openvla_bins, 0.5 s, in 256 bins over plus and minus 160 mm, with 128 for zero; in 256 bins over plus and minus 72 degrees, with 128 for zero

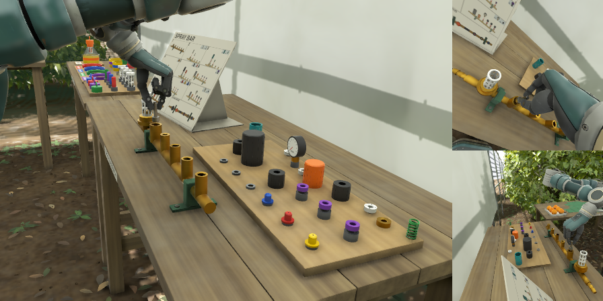R -171 -112 968, -3 94 33, 91 -11 40, 0, tips 15 36 125, 16 56 126, 7 44 67, -10 42 59, -22 41 54. Base. Camera 369, 4 -94 -34

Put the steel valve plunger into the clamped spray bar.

127 132 128 130 129 126 0 128 128 128 128 128 128 128 128 128 128 128 128 128 128 128 128 128 128
